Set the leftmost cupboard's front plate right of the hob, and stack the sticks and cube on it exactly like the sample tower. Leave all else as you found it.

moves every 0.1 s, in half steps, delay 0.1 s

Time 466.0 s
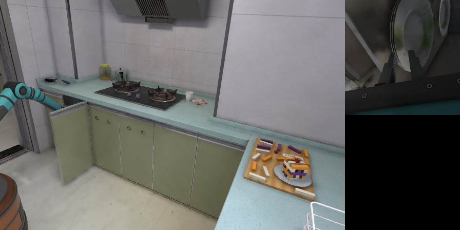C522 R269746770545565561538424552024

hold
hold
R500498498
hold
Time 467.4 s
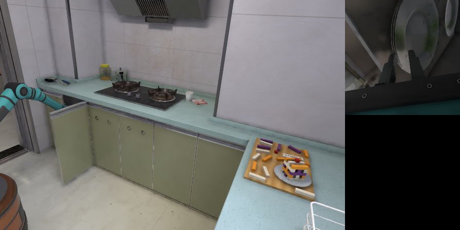C522 R269746771544567560540426554024

hold
R504500503
R502500502
hold
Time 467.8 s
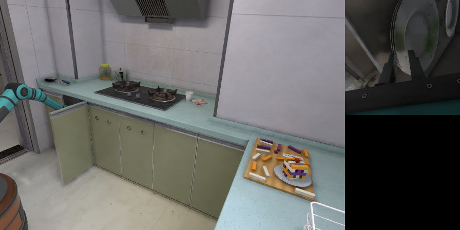C522 R270747772544567560540426554024

hold
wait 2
R502496500
hold
R504492501500500498500
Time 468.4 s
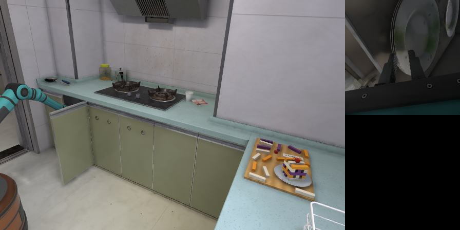C522 R270747772544567560540426554024

R504490503503500496500
R504486503507500495500
R504486503512500492500
R504484503516500489500
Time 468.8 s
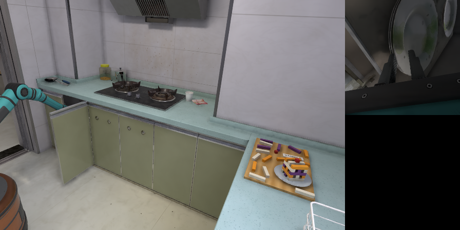C522 R270746772545565561538424553024

R502484502519500487500
R502486502521500485500
R500488500523500486500
R500490498523500484500
